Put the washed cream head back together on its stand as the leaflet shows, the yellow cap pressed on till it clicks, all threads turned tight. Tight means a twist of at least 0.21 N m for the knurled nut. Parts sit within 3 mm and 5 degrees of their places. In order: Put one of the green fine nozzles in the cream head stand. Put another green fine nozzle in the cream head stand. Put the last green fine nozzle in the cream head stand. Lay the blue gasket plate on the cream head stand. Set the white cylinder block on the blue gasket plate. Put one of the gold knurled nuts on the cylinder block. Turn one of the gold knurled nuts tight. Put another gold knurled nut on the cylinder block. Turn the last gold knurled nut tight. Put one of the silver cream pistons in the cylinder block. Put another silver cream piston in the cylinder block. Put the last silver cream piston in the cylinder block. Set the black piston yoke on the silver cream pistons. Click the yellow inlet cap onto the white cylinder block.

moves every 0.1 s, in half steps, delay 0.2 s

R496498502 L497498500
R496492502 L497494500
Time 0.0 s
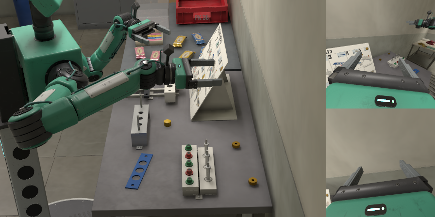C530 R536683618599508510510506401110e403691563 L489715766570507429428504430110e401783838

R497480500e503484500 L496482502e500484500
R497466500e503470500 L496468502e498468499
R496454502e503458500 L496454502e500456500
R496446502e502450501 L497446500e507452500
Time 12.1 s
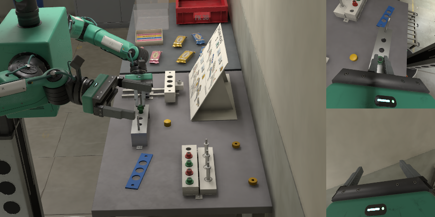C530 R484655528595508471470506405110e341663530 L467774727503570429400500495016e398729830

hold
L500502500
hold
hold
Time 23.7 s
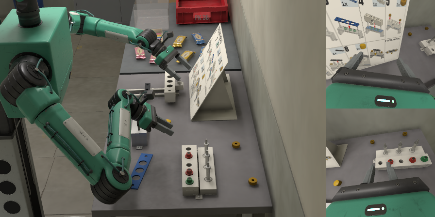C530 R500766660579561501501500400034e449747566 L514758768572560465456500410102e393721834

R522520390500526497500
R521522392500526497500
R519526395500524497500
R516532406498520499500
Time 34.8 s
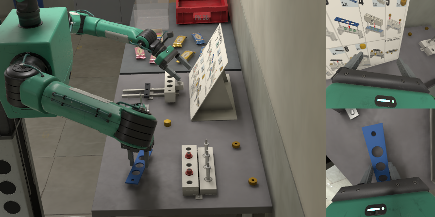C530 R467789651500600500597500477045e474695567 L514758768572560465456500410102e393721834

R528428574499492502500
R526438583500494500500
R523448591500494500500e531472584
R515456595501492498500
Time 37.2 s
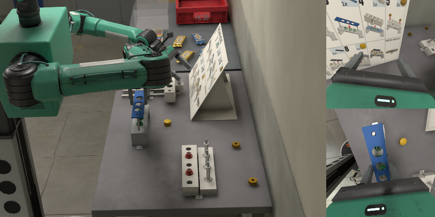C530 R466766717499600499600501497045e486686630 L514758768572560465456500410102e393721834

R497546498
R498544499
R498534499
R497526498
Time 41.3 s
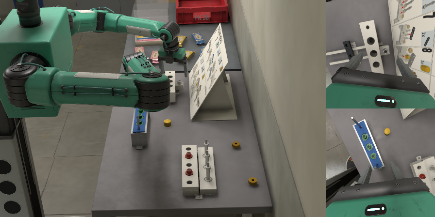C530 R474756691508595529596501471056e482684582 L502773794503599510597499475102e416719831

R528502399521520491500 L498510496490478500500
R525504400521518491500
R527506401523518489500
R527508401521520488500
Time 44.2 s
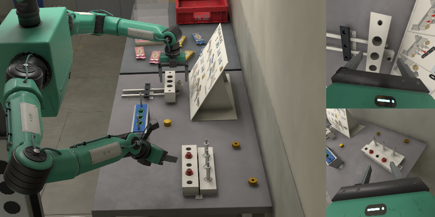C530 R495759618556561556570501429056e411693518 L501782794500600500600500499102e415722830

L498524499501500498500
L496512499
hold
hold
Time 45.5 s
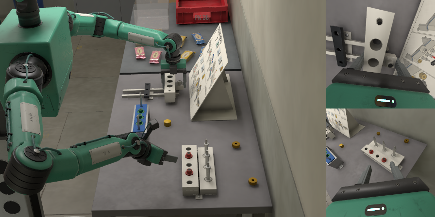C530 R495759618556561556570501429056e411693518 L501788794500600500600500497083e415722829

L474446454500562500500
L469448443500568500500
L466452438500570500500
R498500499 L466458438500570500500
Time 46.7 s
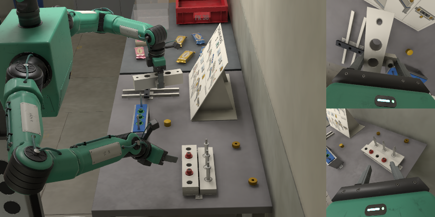C530 R495759618556561556570501429056e411693518 L485765762501600500517500401083e421719829

L465468435502570501500
L465468435500570500500
L464470434500572500500e555492475
L462472433500572500500e562476476
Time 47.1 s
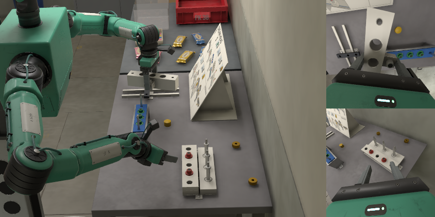C530 R495759618556561556570501429056e411693518 L476758746500600500458500409083e431722823

L464472434500570500500e566470474
L464478434499570502500e566472466
L462484433500570500500e568472463
L464498434500568500500e565480458
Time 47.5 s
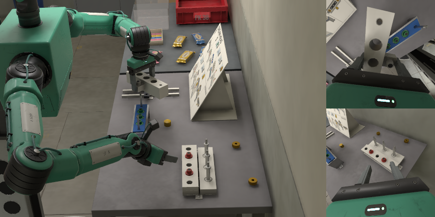C530 R495759618556561556570501429056e411693518 L469753732500600500418500443083e444717817

L470512446500562500500e549498459
L479522465498552499500e525512471
L487524483498536499500e507514487
L494514495500518500500e501508498
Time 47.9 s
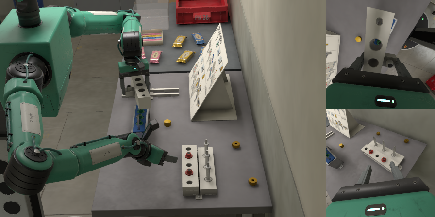C530 R495759618556560556570501429056e411693518 L462754719500600500401500489083e455716809

L497502500500506500500e501502498
hold
hold
hold
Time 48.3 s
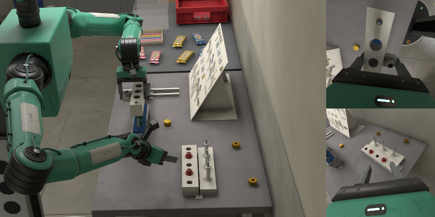C530 R495759618556561556570501429056e411693518 L462758717500600500400500502083e455717809

L497496500
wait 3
L499502502498500499500
L499508502
L499516502
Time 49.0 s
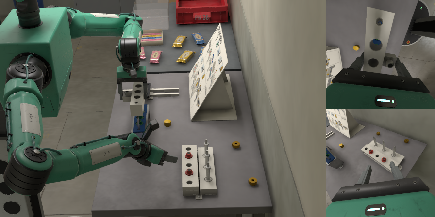C530 R495759618556560556570501429056e411693518 L462758717500600500400500502083e454718809

L497524500
L496536502
L497544500
L497546500
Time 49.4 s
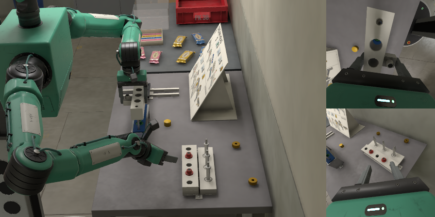C530 R495759618556561556570501429056e411693518 L462764717500600499400500501083e452720809

L499540502
L499530502
L499520502
L497508500
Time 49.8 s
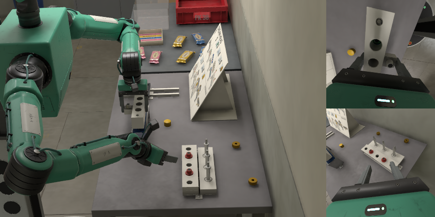C530 R495759618556561556570501429056e411693518 L462774718500600500400500501083e450724810

hold
hold
R518490503499506502494 L497502500497500500513
R538484505499512502500
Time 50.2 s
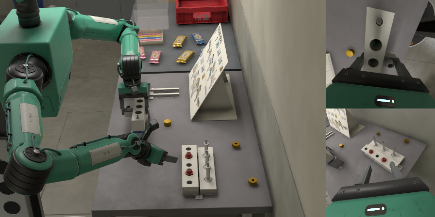C530 R495759618556560556570501429056e411693518 L462775718500600500400500502083e450725809

R565492510498518503500
R586508510498524503500
R602520509498528503500
R606526510496530505500 L499496502
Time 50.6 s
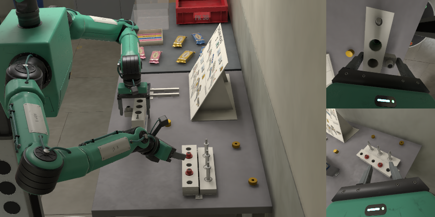C530 R508758619562562548561501421050e422696522 L462775717500600499400500502096e449725810

R608528511495530504500 L497476500
R606530510495530504500e590530557 L499456502500498500500
R605534509498530503500e586528562 L500446503496494499500
R603536508498530503500e579530564 L503448510490488500500
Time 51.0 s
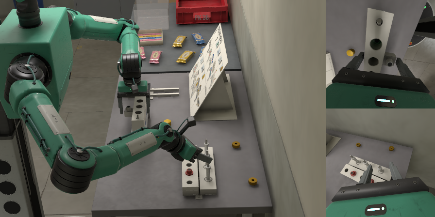C530 R531765621568566532542501409050e440703532 L462771717500600499400500501096e450723810

R602542509498532506500e576536572 L514450525481478499500
R599544510498532506500 L528458543471466496500
R593550511498530503500 L542468562460456494500
R583558508498528503500 L551472573457450488500
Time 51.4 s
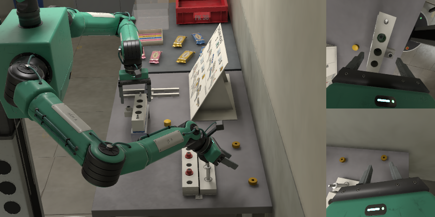C530 R554774623571569516521501402050e456710547 L465761722503599486401500485096e441716820

R559558503498524503500 L557474578457448484500
R533550499499518502500 L559478579460448481500
R511530495499510502500 L562482582460448476500
R501508496 L564488583464448472500
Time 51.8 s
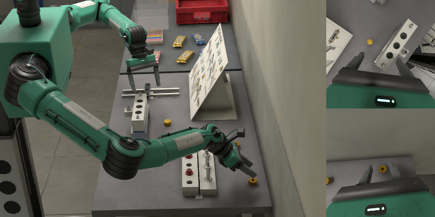C530 R567786625570571503504500400050e465717561 L477756739523589461414500450096e412701837

L564496586466448468500
L559506582470450466500
L546516563477460471500
L529520538485474479500
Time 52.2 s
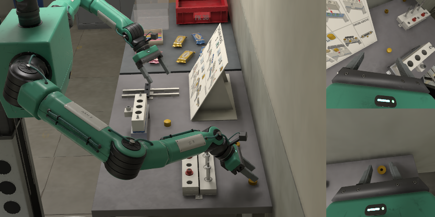C530 R567787624570571502503500400050e465718562 L491755758557569456439501421096e394686840

L513514517491486489500
hold
hold
hold
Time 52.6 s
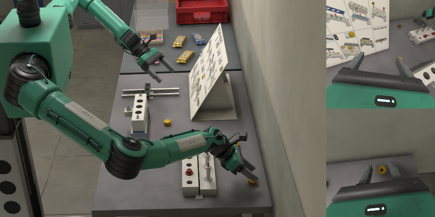C530 R568787624570571502503500400050e465718562 L495758763569560459449500414096e393685840

hold
hold
L498498496
R498498496 L496498495
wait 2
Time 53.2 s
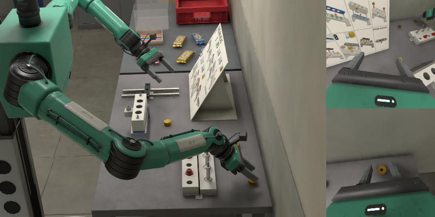C530 R567787624570571502503500400050e465718562 L495758763569560459449500414096e393685840

hold
R498516499
R498532499
R497534500
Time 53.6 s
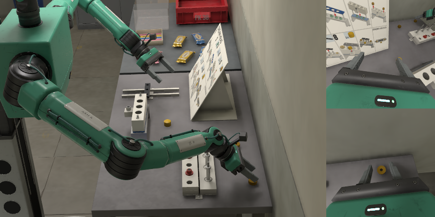C530 R568787624570571502503500400050e465719562 L495758763569560459449500414096e393685840

R498522499
R498512499
hold
hold
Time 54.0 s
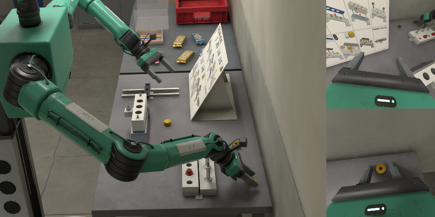C530 R568794624570571502503500400050e465722564 L495758763569560459449500414096e393685840

hold
R497498498500500500460
R497498498500500500460
R498498499501500498460
R498498499501500498471
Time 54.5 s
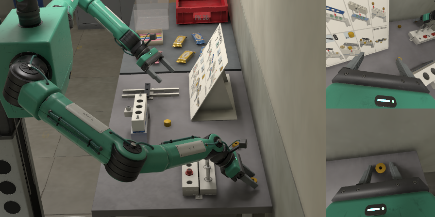C530 R567794624570571502503500400029e465722564 L495758763569560459449500414096e393685840

hold
hold
R497484500500496500500
R492458504500490500500
R479432515500480500500
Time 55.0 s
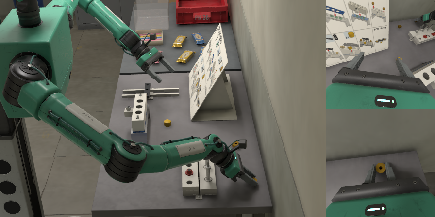C530 R567794624571571502503500400028e465722564 L495758763569560459449500414096e393685840

R460416528500472500500
R441416541502468501500 L497498498
R427428553502466501500
R416440562500464500500
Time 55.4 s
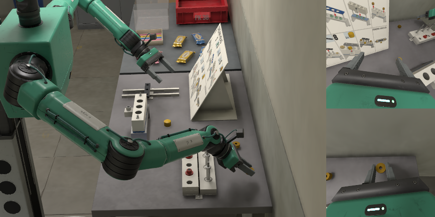C530 R562780629569571513519500402028e463712555 L495758763569560459449500414096e393685840

R410452566500464500500
R408462567500464500500
R405466567502464501500
R401472569502464501500
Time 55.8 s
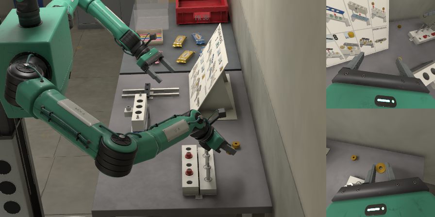C530 R545768642564571530543500410028e460706549 L495758763569560459449500414096e393685840

R402476568500464500500
R401480569500464500500
R401482569500466500500
R401482569500466500500
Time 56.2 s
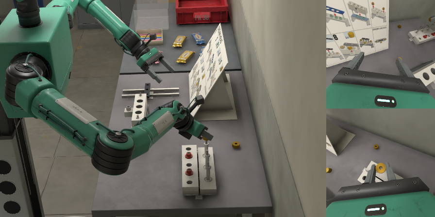C530 R524762656554571546565500424028e459702548 L495758763569560459449500414096e393685840

R400484566502464501500
R400486566502464501500
R400486566500466500500
R398488567500466500500
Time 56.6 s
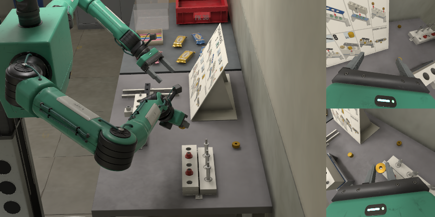C530 R504759671540571558582501443028e462701551 L495758763569560459449500414096e393685840

R399490565500464500500
R399492565500464500500
R403496563500466500500
R414504554500470500500
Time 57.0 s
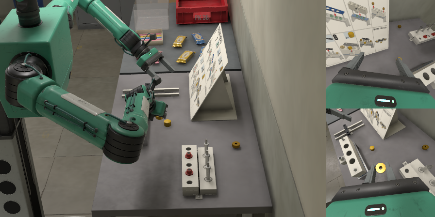C530 R483757685524571566594500465028e469700559 L495758763569560459449500414096e393685840

R436514538502478501500
R460514521502486501500
R483508507
R494500501500498500500
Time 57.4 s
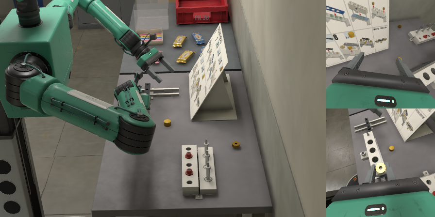C530 R467759696511571570599501484028e474702568 L495758763569560459449500414096e393685840

hold
hold
R500502497
R500506497
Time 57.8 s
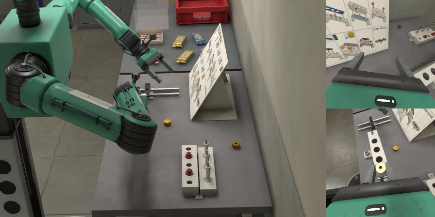C530 R466759697510571570599501486028e474702568 L495758763569560459449500414096e393685840

R498510496
R497512498
R498514499
R498512499
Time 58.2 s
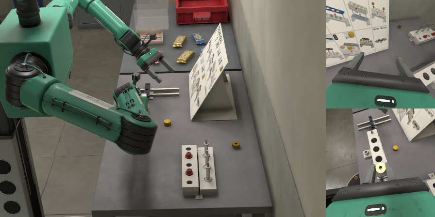C530 R466761696509571570599501485028e474704568 L495758763569560459449500414096e393685840

hold
hold
R498500499500500500510
R498500499500500500509
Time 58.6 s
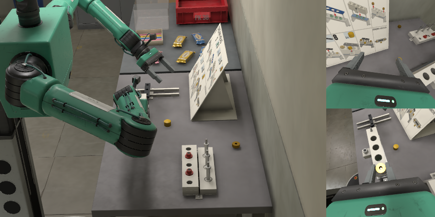C530 R466763696510571570599501486028e473705568 L495758763569560459449500414096e393685840

hold
R497500498
R497500498497500500500
R498498496484500501500
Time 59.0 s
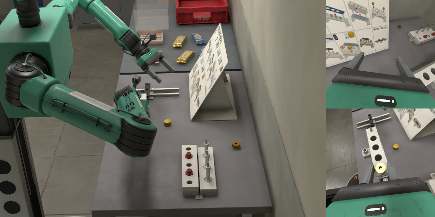C530 R466764697510571570599501486037e474705568 L495758763569560459449500414096e393685840

R500498497468500504500e537444554
R498500499451500507500
R497502498437500509500
R497502493430500509500
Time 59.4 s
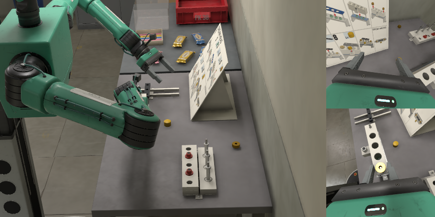C530 R466764696508581558599501485037e480695579 L495758763569560459449500414096e393685840

R497502490431500510500
R496500492445500507500
R496500492462496505500
R497500493479480502500
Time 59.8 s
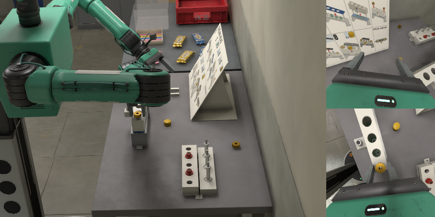C530 R466765696502598518599500485037e486681600 L495758763569560459449500414096e393685840

R498498496493468500500
R498498499500474500500
hold
R498500499500498500500
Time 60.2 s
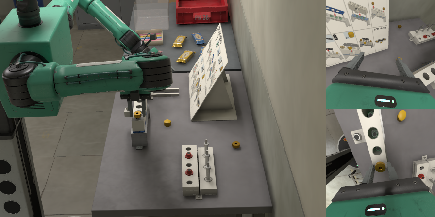C530 R466764695500600500600500501037e487677611 L495758763569560459449500414096e393685840

hold
R497498498500500500484
hold
hold
